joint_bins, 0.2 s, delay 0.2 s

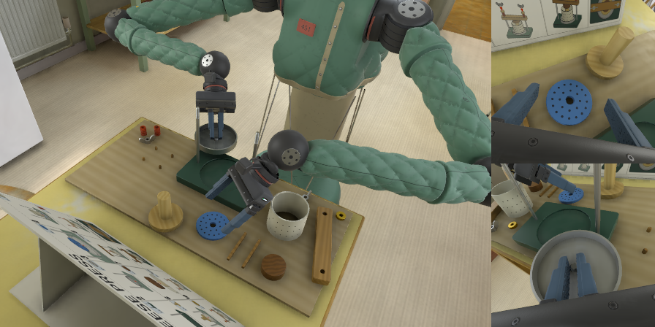R joints 59 55 -72 140 -152 59 54, 630 -81 70, 69 49 -54, 59 -81 1, 11. L joints 69 43 -72 110 -126 57 32, 845 71 64, 58 -43 -70, -59 -80 0, 93. Torso joints 549. Base. Camera 1281 327 704, -65 -31 -69, -50 86 9

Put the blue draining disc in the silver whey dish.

130 110 128 113 121 143 136 0 128 128 128 128 128 128 128 216 128 128 128 128
